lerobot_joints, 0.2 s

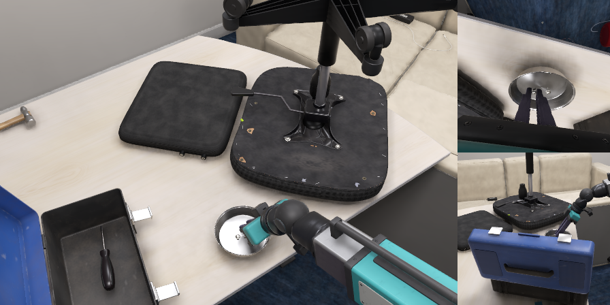R joints -5 72 68 0 -39 -1, 752 64 39, 54 5 -84, -10 100 0, 12. Torso joints 685. Camera 239 413 1070, 56 -33 -76, -54 -84 -3
{"j1.pos": -5.1, "j2.pos": 72.0, "j3.pos": 68.0, "j4.pos": 0.5, "j5.pos": -39.2, "j6.pos": -0.7, "grip.pos": 10, "t1.pos": 685.3}

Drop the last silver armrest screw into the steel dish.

{"j1.pos": -4.9, "j2.pos": 72.0, "j3.pos": 67.5, "j4.pos": 0.6, "j5.pos": -39.1, "j6.pos": -0.9, "grip.pos": 22, "t1.pos": 685.3}
